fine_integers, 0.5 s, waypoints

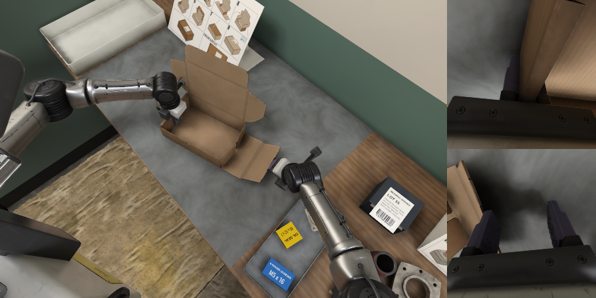R 560 -292 38, 31 31 -90, -8 -93 -36, 64. L 579 130 27, 0 0 -100, -5 -100 0, 9. Base. Camera 193 -299 878, 38 23 -90, 48 -88 -2
56009,-29242,3795,-27561,1986,-4224,6365,57879,13037,2662,-31355,832,8,902,0,0,0

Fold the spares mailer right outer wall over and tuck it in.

55990,-25115,7554,-24292,2745,-3574,6472,57686,12919,2063,-31401,817,7,0,4,-8,1
